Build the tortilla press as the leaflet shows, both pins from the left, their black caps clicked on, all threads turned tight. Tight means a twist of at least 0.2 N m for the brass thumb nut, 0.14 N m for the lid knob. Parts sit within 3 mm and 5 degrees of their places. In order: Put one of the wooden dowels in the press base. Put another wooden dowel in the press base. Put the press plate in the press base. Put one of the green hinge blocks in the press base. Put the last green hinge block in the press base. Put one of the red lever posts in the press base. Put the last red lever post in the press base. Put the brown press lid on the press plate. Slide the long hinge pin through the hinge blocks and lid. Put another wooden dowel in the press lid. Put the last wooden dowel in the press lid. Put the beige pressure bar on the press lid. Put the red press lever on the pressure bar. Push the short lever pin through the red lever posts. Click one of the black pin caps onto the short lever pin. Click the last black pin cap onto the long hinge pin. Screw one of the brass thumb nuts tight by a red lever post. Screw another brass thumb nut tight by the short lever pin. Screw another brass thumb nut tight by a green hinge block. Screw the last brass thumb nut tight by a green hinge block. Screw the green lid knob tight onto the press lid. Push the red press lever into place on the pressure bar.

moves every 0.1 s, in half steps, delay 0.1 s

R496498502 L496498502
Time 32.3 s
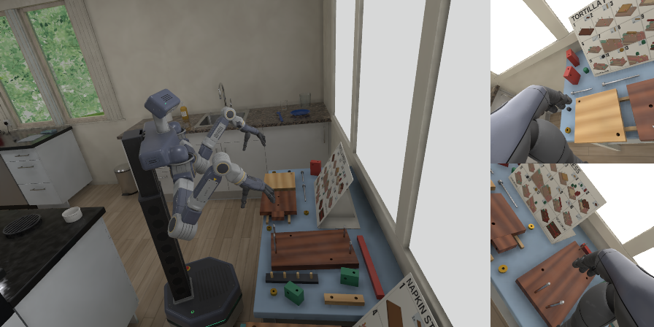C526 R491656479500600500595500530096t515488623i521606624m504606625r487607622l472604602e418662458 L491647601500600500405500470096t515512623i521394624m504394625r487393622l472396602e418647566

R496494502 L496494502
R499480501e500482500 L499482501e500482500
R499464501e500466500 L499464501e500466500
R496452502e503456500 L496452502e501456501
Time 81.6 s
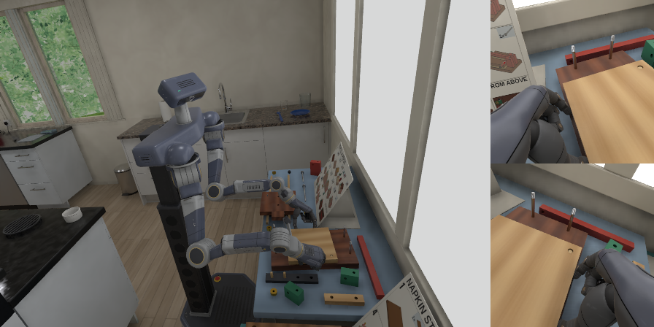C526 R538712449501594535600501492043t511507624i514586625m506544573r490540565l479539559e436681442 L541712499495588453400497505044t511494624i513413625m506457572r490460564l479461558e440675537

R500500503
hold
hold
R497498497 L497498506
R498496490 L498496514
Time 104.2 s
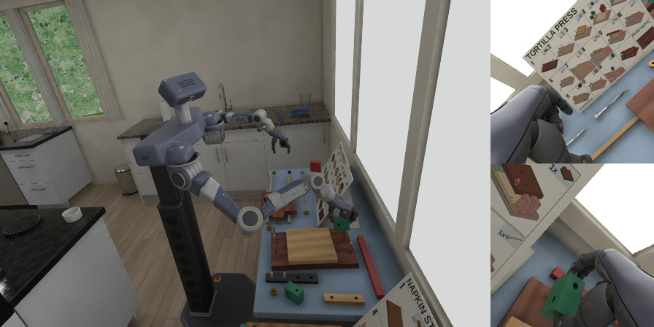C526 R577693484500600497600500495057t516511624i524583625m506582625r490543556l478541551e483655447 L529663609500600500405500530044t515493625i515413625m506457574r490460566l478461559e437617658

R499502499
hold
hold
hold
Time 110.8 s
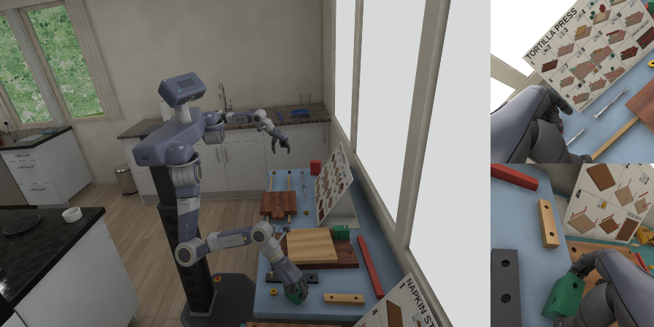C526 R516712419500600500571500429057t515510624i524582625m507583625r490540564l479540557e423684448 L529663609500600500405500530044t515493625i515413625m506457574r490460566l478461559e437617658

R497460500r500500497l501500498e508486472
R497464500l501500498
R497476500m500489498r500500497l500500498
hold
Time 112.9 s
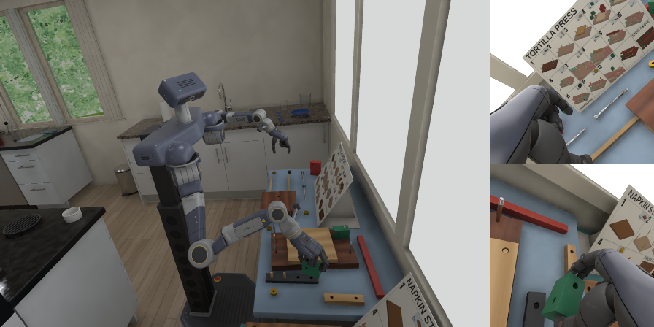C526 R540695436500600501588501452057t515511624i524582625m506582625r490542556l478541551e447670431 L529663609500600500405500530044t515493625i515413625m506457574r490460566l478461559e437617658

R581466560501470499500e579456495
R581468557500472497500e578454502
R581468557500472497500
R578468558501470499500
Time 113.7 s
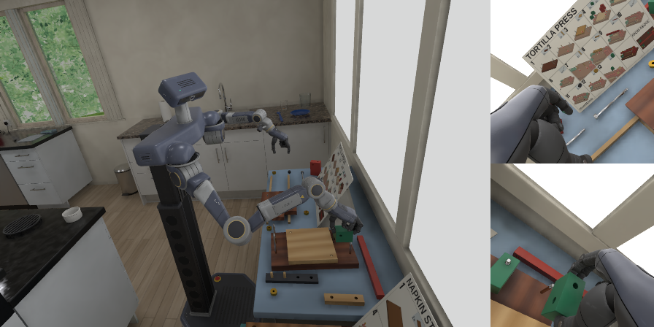C526 R573683459500600502600501491057t515511624i524582625m506582625r490542556l478541551e475653435 L529663609500600500405500530044t515493625i515413625m506457574r490460566l478461559e437617658

R501522501
R497508497
R497498497500500497500
hold
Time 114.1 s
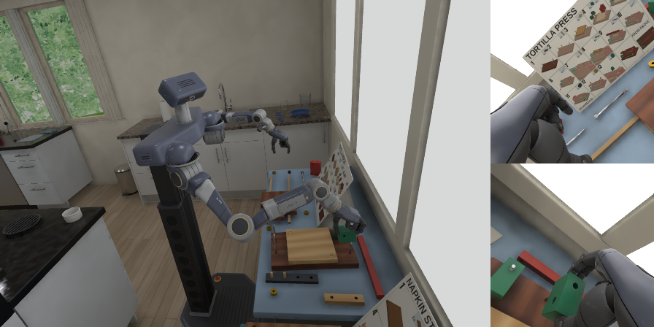C526 R575687460499600502600501493057t515511624i524582625m506582625r490542556l478541551e476654436 L529663609500600500405500530044t515493625i515413625m506457574r490460566l478461559e437617658

hold
R498504496
R497506494
hold
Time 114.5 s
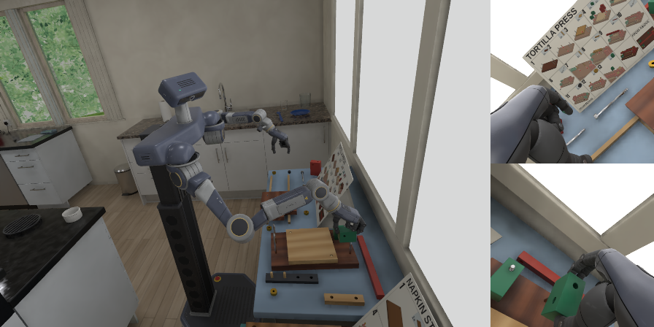C526 R575687460500600502600500494057t515511624i524582625m506582625r490542556l478541551e476654436 L529663609500600500405500530044t515493625i515413625m506457574r490460566l478461559e437617658

hold
R499498499
hold
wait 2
R499500499501502499500
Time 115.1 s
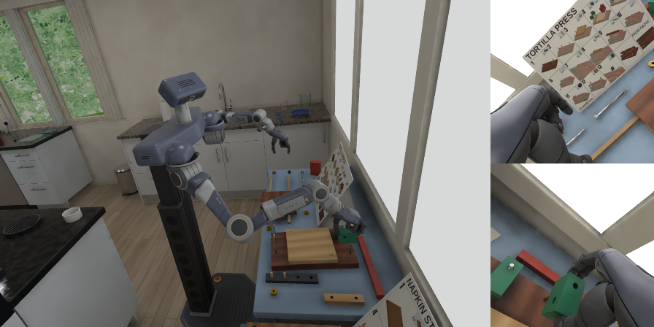C526 R575688460500600502600500493057t515511624i524582625m506582625r490542556l478541551e476654436 L529663609500600500405500530044t515493625i515413625m506457574r490460566l478461559e437617658

hold
R497504500
R497508500
R497512500
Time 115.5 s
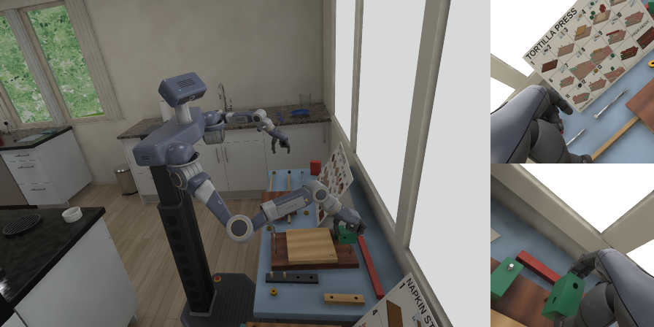C526 R575689460501600502600500493057t515511624i524582625m506582625r490542556l478541551e475655437 L529663609500600500405500530044t515493625i515413625m506457574r490460566l478461559e437617658

R499512499t502522497r500501499
R499512499
R497510497
R497508497
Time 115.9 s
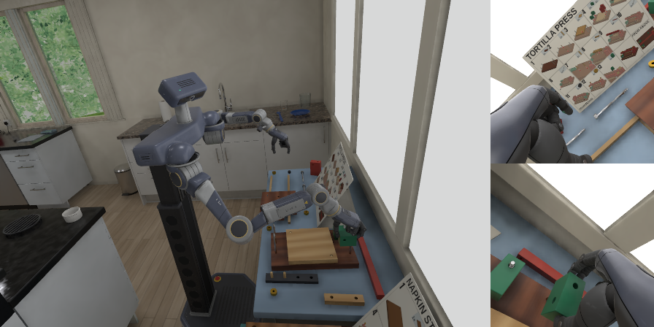C526 R575692459501600502600499493057t515511624i524582625m506582625r490543556l478541551e475656437 L529663609500600500405500530044t515493625i515413625m506457574r490460566l478461559e437617658

R497504500
R497504503
R500504503
R501504499
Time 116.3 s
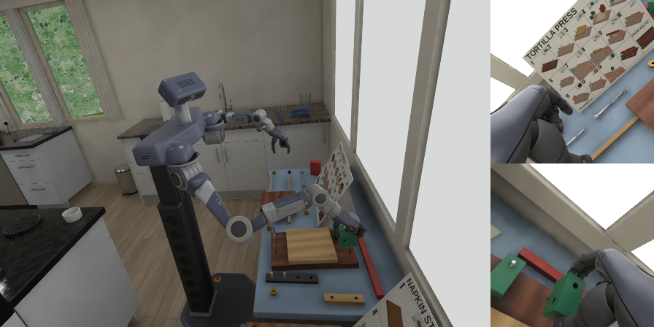C526 R575692460501600502600499493057t515510624i524582625m506582625r490543556l478541551e475656437 L529663609500600500405500530044t515493625i515413625m506457574r490460566l478461559e437617658

R497504497
R493506499e497498494
hold
R499506499
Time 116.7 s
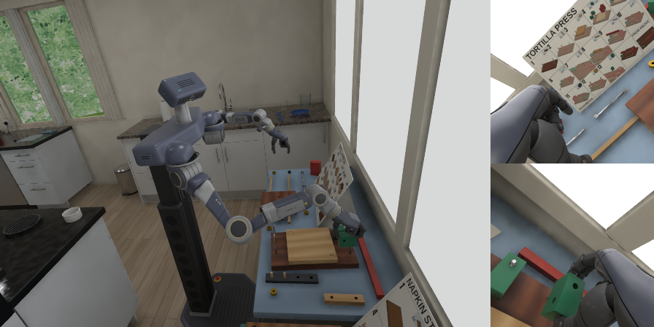C526 R575693460501600502600499493057t515510624i524582625m506582625r490543556l478541551e475656437 L529663609500600500405500530044t515493625i515413625m506457574r490460566l478461559e437617658

hold
hold
hold
hold
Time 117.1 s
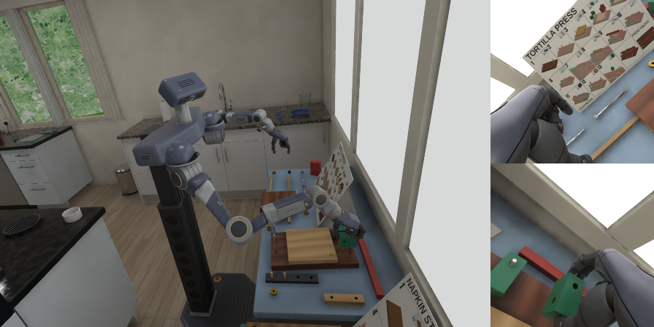C526 R575694460501600502600499493057t515510624i524582625m506582625r490543556l478541551e475656437 L529663609500600500405500530044t515493625i515413625m506457574r490460566l478461559e437617658

hold
hold
R499516499
R497534497500498500500
R497544500
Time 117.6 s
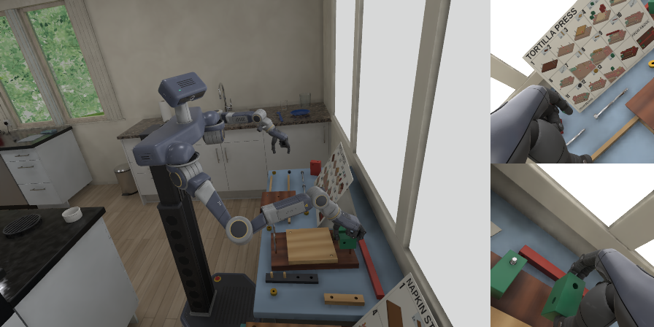C526 R575696460500600502600500493057t515510624i524582625m506582625r490543556l478541551e474657437 L529663609500600500405500530044t515493625i515413625m506457574r490460566l478461559e437617658

R499544499500498500500
R499534499
R499520499t501517498i499492499m500493499
R497508500t500506500i500497500m500498500
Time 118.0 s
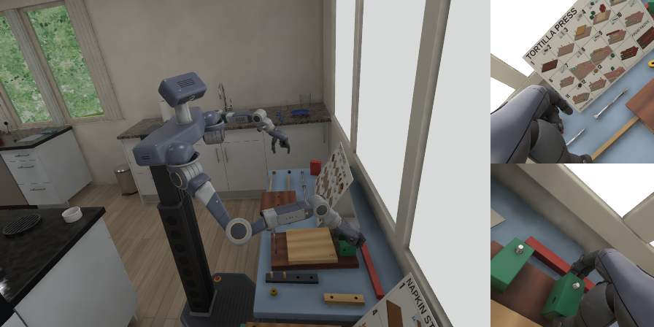C526 R576705459500600502600500494057t515510624i524582625m506582625r490543556l478541551e473660439 L529663609500600500405500530044t515493625i515413625m506457574r490460566l478461559e437617658

R497502500t500499500i500501500m500501500
Rt500498500i500502500m500502500
Rt500497500i500503500m500503500
Rt500496500i500504500m500504500
Rt500495500i500506500m500505500r500498504l500500503
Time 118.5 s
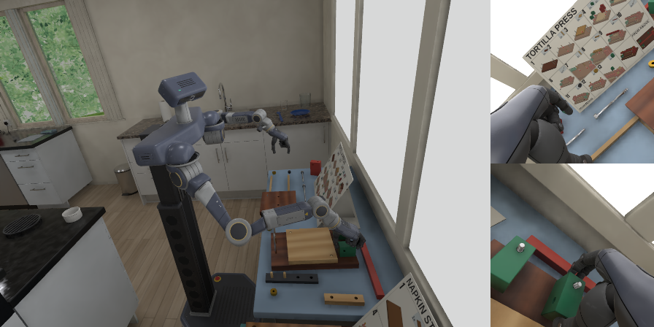C526 R575705460500600502600500494062t515507624i524584625m506584625r490543556l478541551e473660439 L529663609500600500405500530044t515493625i515413625m506457574r490460566l478461559e437617658

Rt500497500m500504500r500499503l500499503
Rr500498507l501498506
Rr500499504
R499496499l500500503
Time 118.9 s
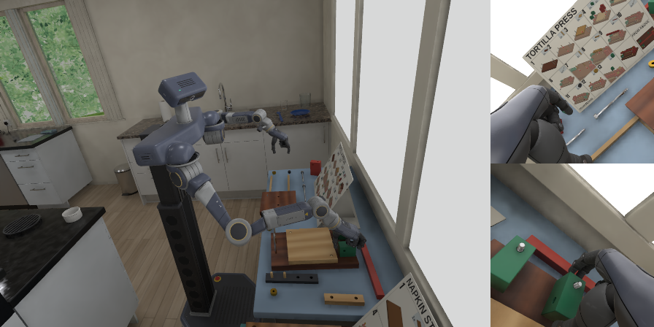C526 R575705460500600502600500494071t515503624i524590625m507589625r490541560l478540554e473660439 L529663609500600500405500530044t515493625i515413625m506457574r490460566l478461559e437617658

R499478499r500500502l500500502
R496458499r500500502
R496452499r500500502l501499502
R499458499r500500502
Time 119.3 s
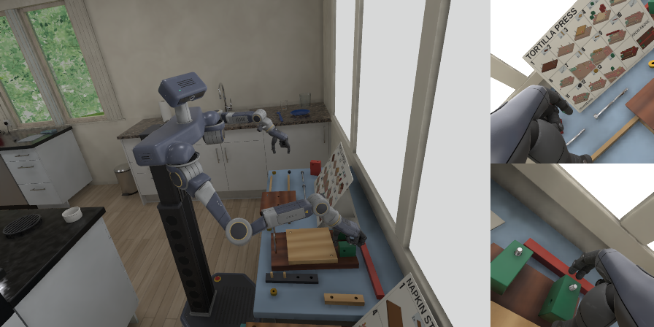C526 R575701460500600502600500494072t515503624i524590625m507589625r490540564l478540558e473659439 L529663609500600500405500530044t515493625i515413625m506457574r490460566l478461559e437617658

R499474499r500500502
hold
hold
hold
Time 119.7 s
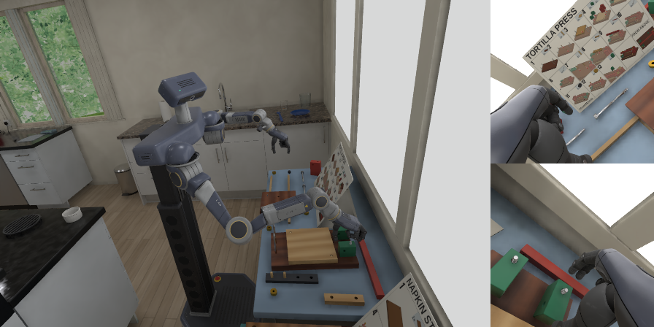C526 R575695459500600502600500494072t515503624i524590625m507589625r490540566l479539560e474657438 L529663609500600500405500530044t515493625i515413625m506457574r490460566l478461559e437617658

Li501499500
Lt500504500i502494501m499499509
Lt500507501i505489501m498486535
Lt500514499i506484499m499463547
Lt500513499i506490499m501443539
Lt500507499i504494499m502450517
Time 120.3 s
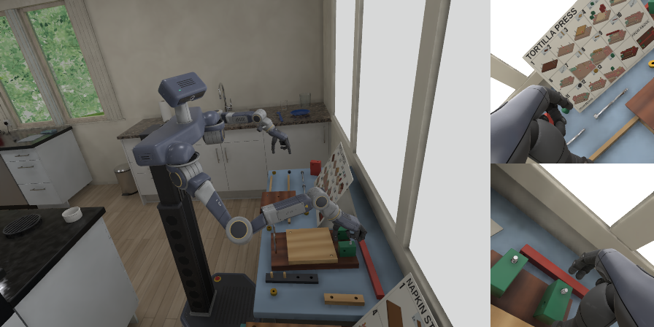C526 R575695459500600502600500494072t515503624i524590625m507589625r490540566l479539560e474657438 L529663609500600500405500530072t515504625i520399626m504434617r490460566l478461559e437617658

Lt500506498i502497499
Lm500489499
hold
Lt500502500
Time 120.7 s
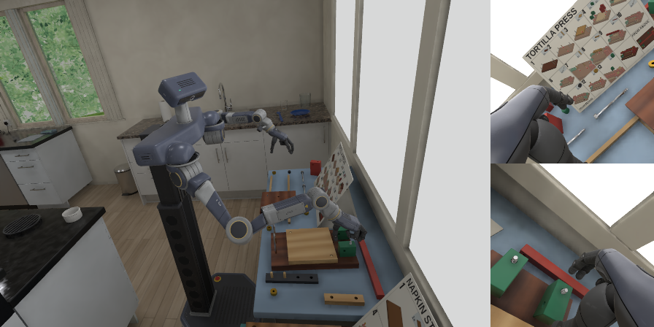C526 R575695459500600502600500494072t515503624i524590625m507589625r490540566l479539560e474657438 L529663609500600500405500530096t515511623i523396625m506394626r490460566l478461559e437617658

hold
R496488499e504490493 L509504505500492500500t500485502i501508501m500508500
R491468497 L527512515500478500500t500483502i501512501m500512500
R471456487500498500500 L546522527500464500500t500485501m500511500
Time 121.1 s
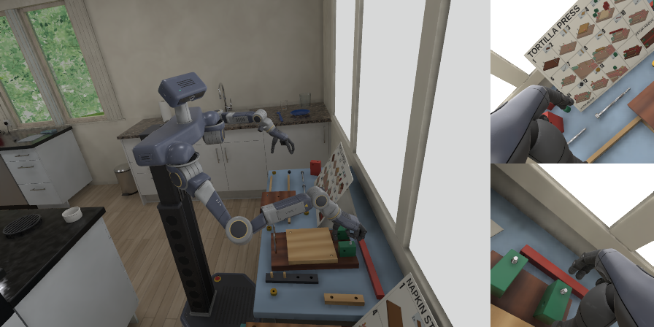C526 R575692459501600502600500494072t515503624i524590625m507589625r490540566l479539560e474656436 L532664611500600500403500523084t515501625i524404627m506401626r490460566l478461559e439617658

R443460476 L562530537500452500500t500490499i500504498m500511499
R421466467499496501500 L572534541501444499500t500489500i500505499m500511500
R411466463 L573534542501442499500t500494500i500509500m500512500
R409466463500496500500e436516466 L573534542501442499500t500495500i500511500m500506500e583512485
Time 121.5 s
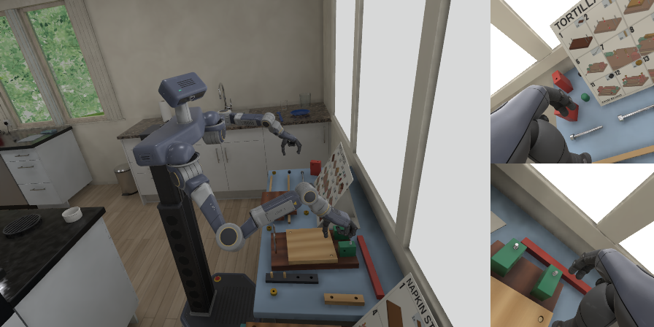C526 R560684453500600501600500496072t515503624i524590625m507589625r490540566l479539560e463660430 L547671619500600500401500484060t515488625i524413626m506415625r490460566l478461559e453618657

R410466464500496500500e436512469 L575536543501442499500i500503500m500505500e586514480
R411466463499496501500e437510476 L575536543501440499500i500504500m500503500e588518474
R411466463500496503500e439510480 L575536543500440500500t499500500i500500499m500501500r500500499e591520465
R411466463500496503500e439510483 L573536545500442500500i500501500m500501500l500500499e591520457
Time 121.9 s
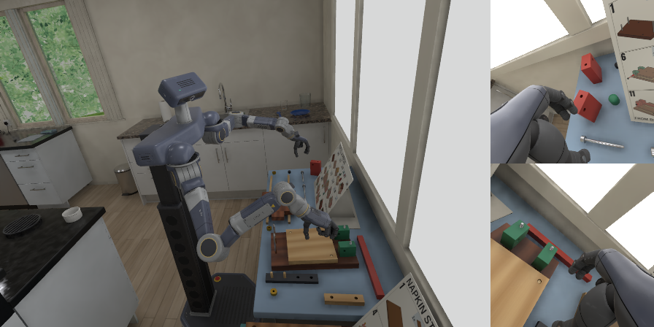C526 R541677445501600501600499499072t515503624i524590625m507589625r490540566l479539560e448662424 L564680629500600500418500443052t515486624i524419626m506420625r490460566l478461559e472622652

R411466463499496501500e439508486 L573536545501442499500t500499500i500501500l501500500e591520448
R410466464499496501500e439506489 L570536542501444499500i500501500e590520440
R410466464501494501500e439504492 L567536539501448499500e587520431
R413466464e443502493 L550536528500460500500i500501500r500500501
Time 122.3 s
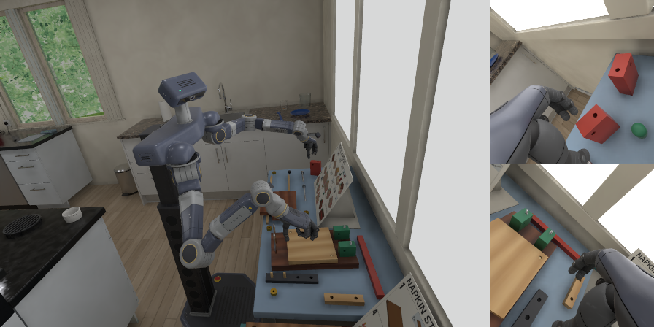C526 R524670439501600500600499501072t515503624i524590625m507589625r490540566l479539560e438664422 L578687637500600500444500417051t515486624i524420625m506420625r490460566l479461559e486625643

R416468464499496501500e446500496 L523538514500478500500
R426472471499496501500e456498497 L503532506
R443478479 L497514503501498499500
R464486485
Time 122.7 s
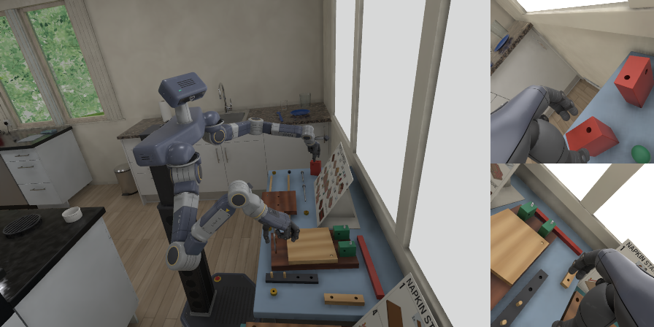C526 R508664432501600500600499504072t515503624i524590625m507589625r490540566l479539560e426665422 L583694640500600500456500410050t515485624i524420625m506420625r490460566l479461559e495629634

hold
hold
R500500500 L499500499
hold
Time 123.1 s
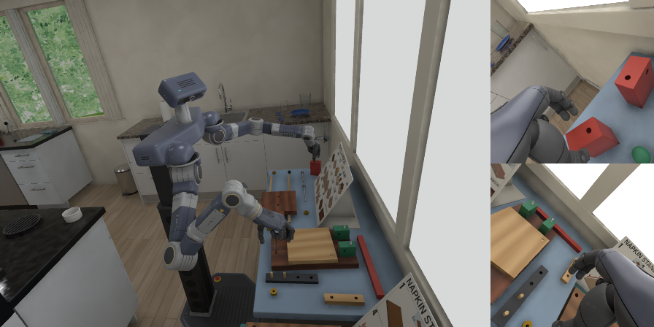C526 R505663431500600500600500504072t515503624i524590625m507589625r490540566l479539560e423665422 L583694640500600500456500410050t515485624i524421625m506420625r490460566l479461559e495629634

L496508502
L496522502
L497532500t500495500i500505500m501505500
L499534499
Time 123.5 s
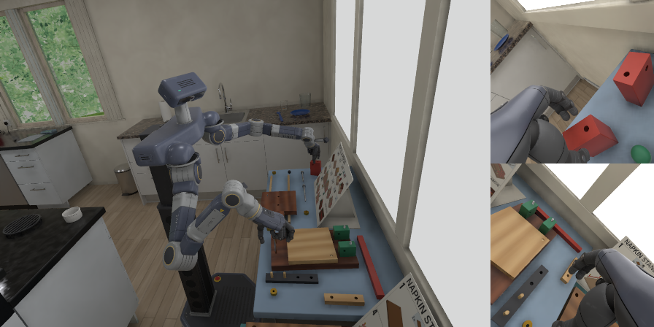C526 R505663431500600500600500504072t515503624i524590625m507589625r490540566l479539560e423665422 L583697640500600500456500410050t515485624i524421625m506420625r490460566l479461559e495630634

L499526501i500505500m500505500
Lt500496500i500505500m500505500
L497500500500500500500t500496500i500505500m500505500
Lt500496500i500505500m500505500
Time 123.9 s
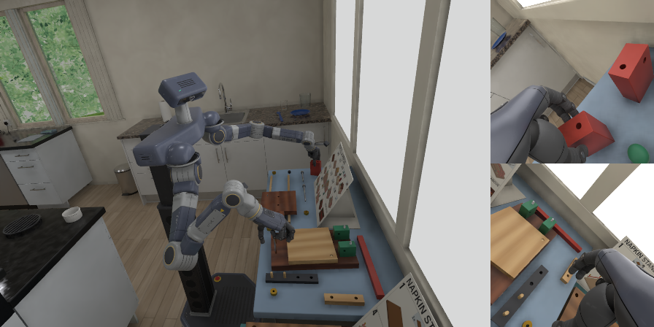C526 R505663431500600500600500504072t515503624i524590625m507589625r490540566l479539560e423665422 L583702640500600500456500410038t515480624i524428626m506427625r490460566l479461559e495633632

R497498500 L497498500t500496500i500506500m500505500
Lt500496500i500506500m500505500
Lt500499500i500501500m500501500
Lt500491498i499504499m500503499r500500498l500500499
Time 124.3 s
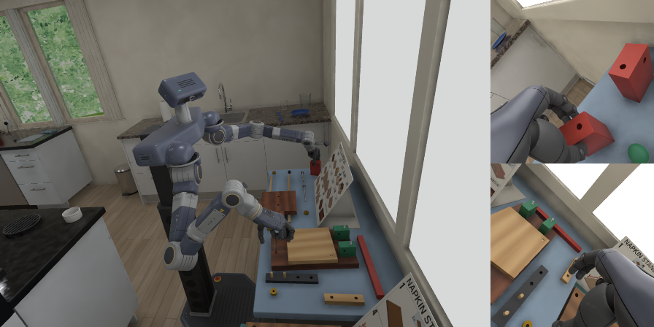C526 R505663431500600500600500504072t515503624i524590625m507589625r490540566l479539560e423665422 L583702640500600500456500410031t515478625i524432626m507432626r490460566l479461559e495633632

L497490500t501483496i499507498m499506498r500500497l500500497
L497472500t501479494i499510497m499509496
L497458500r500500497l501500497
L497456500t502479495i498512497m500511496r500500497l501499497e503474506
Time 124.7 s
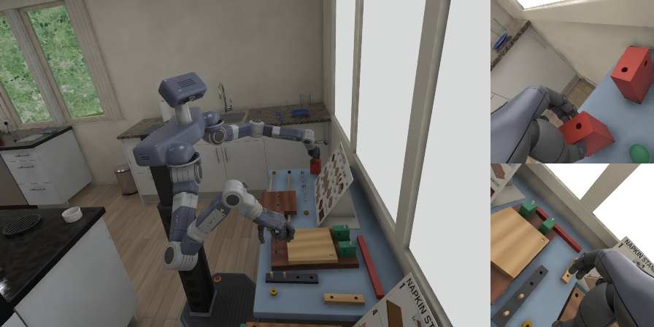C526 R505663431500600500600500504072t515503624i524590625m507589625r490540566l479539560e423665422 L583698640500600500456500410029t515476624i524432626m506432625r490460564l479461557e495632633

L497466500r500500497
L499482499r500500497l500500498
Lt502479494r500500497l500500498
hold
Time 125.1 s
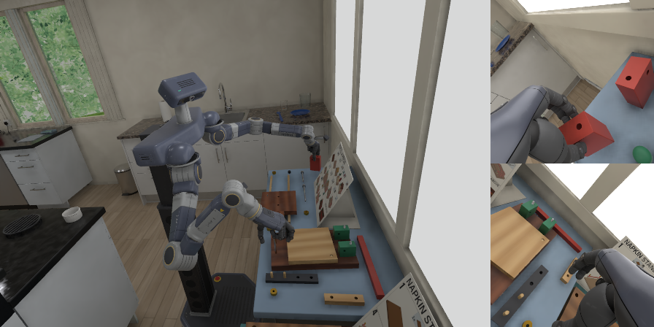C526 R505663431500600500600500504072t515503624i524590625m507589625r490540566l479539560e423665422 L583693640500600500456500410029t515476625i523432626m506432625r490460559l479460553e495629634

hold
L481492482500510500500i499511497r500499498l500499499
L462488461500520500500
L445482442500530500500
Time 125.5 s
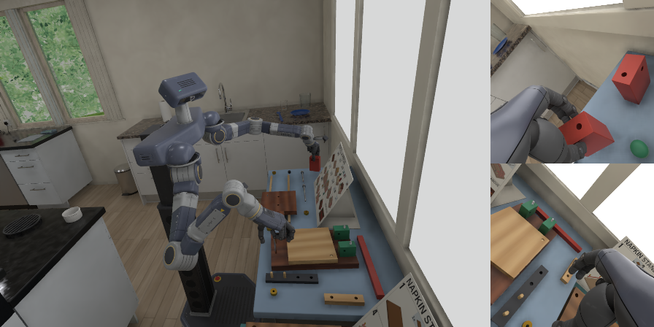C526 R505663431500600500600500504072t515503624i524590625m507589625r490540566l479539560e423665422 L581693637500600500452500413029t515476624i524432626m506432625r491460558l479460552e493628636

L433478428500538500500r499499499l500499499e449492542
L427478423500542500500e449486539
L427480420499542501500e457486531
L427480417499542501500r500498499e462486525
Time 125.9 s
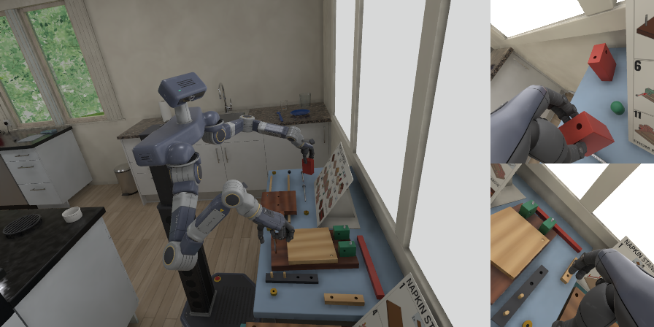C526 R505663431500600500600500504072t515503624i524590625m507589625r490540566l479539560e423665422 L567688622500600500429501429029t515476624i524432626m506432625r490459556l478459551e482627645

L427478417499544501500e462490522
L427478420499544501500e468490516
L427478420499542501500e473488513
L426480418499542501500e482484510
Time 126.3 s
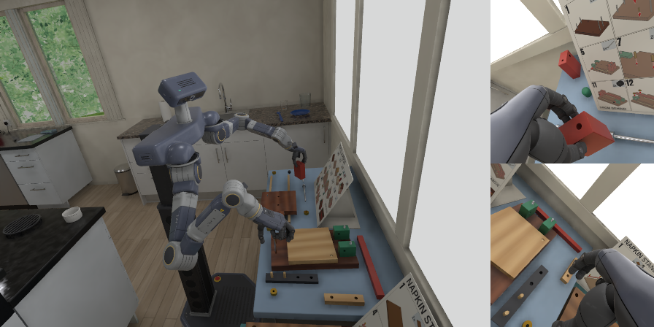C526 R505663431500600500600500504072t515503624i524590625m507589625r490540566l479539560e423664422 L551684604500600500410500456029t515476624i524432626m506432625r490457556l478458551e474624650

L427480420500544503500
L427480420500544503500
L429476418499542501500e497486503
L427478420499542501500e504486498
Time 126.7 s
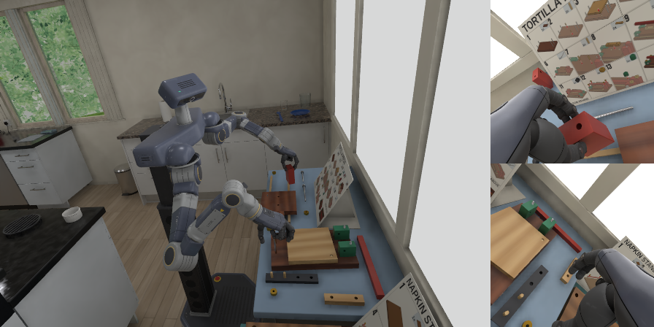C526 R505663431500600500600500504072t515503624i524590625m507589625r490540566l479539560e424665421 L535680587499600501401499486029t515476624i524432626m506432625r490457556l478458551e471621652

L429478418500544500500e515490493
L436480414499544501500e528490491
L444480411499546501500e545488476
L457480403499548501500e560486469
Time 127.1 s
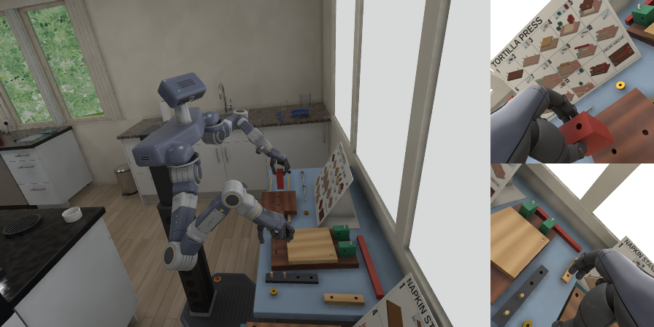C526 R505663431500600500600500504072t515503624i524590625m507589625r490540566l479539560e423665422 L520675569499600501402499519029t515476624i524432626m506432625r490457556l478458551e474619651

L468480398499550501500e572492456
L479480394500552500500e579492446
L485480394500552500500e578492439
L489482396497550500500e570490432
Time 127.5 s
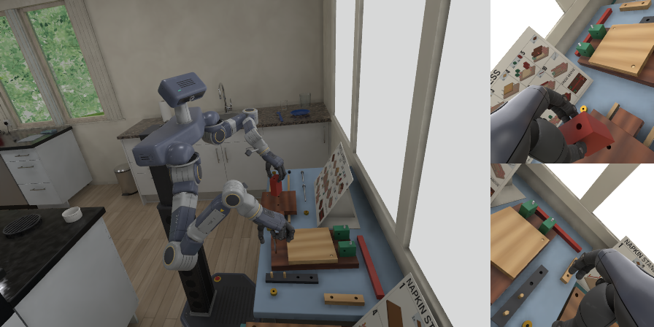C526 R505663431500600500600500504072t515503624i524590625m507589625r490540566l479539560e423664422 L514671543499600502419498559029t515476624i524432626m506432625r490457556l478458551e493616637

Re500498503 L490482394497550500500e565490429
Re503500500 L490480394499552501500e560492422
L489480393499552501500e555498419
L490480394497552500500t503479494m499510497e547500415
